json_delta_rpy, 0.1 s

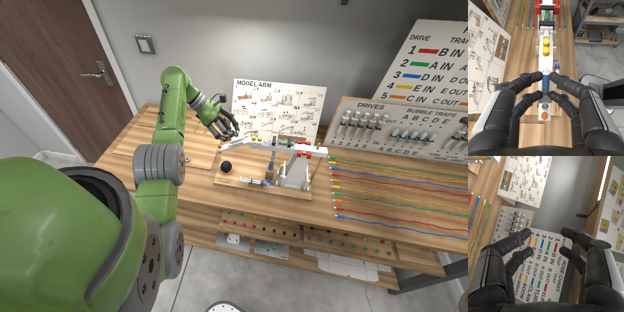R 698 -247 494, 67 66 -34, 15 33 93, 46, tips 18 -31 146, 18 31 146, -18 31 146, -18 -31 146. L 593 315 249, 20 -66 -72, -95 -30 1, 8, tips 18 12 147, 18 -12 146, -18 -13 146, -18 12 146. Base. Head 29 49. Camera 104 38 766, 58 32 -75, 48 -88 0

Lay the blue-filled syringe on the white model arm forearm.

{"left": {"position": {"x": 0.1, "y": 0.5, "z": -0.3}, "grip": 0.00}}
